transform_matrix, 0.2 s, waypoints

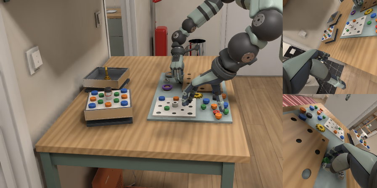R 510 -234 30, -13 1 -99, 24 97 -2, 17, tips 13 24 105, 20 53 105, 5 54 105, -9 34 56. L 415 338 183, 1 0 -100, -90 44 -1, 81, tips 13 10 103, 18 -89 104, 3 -89 105, -11 -90 102. Base. Camera 439 1123 563, 17 -90 -40, -98 -16 -5
right matrix: -0.963 0.236 -0.132 0.510 0.236 0.972 0.012 -0.234 0.131 -0.020 -0.991 0.030; gripper: 0.017; thumb: 0.013 0.024 0.105; index: 0.020 0.053 0.105; middle: 0.005 0.054 0.105; ring: -0.009 0.034 0.056
left matrix: -0.445 -0.896 0.006 0.415 -0.896 0.445 -0.001 0.338 -0.002 -0.006 -1.000 0.183; gripper: 0.081; thumb: 0.013 0.010 0.103; index: 0.018 -0.089 0.104; middle: 0.003 -0.089 0.105; ring: -0.011 -0.090 0.102
base: 0.000 0.000 0.000

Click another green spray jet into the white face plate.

right matrix: -0.962 0.240 -0.128 0.510 0.241 0.971 0.010 -0.233 0.127 -0.021 -0.992 0.033; gripper: 0.014; thumb: 0.013 0.026 0.104; index: 0.020 0.051 0.105; middle: 0.005 0.053 0.105
left matrix: -0.445 -0.896 0.006 0.415 -0.896 0.445 -0.002 0.338 -0.001 -0.006 -1.000 0.182
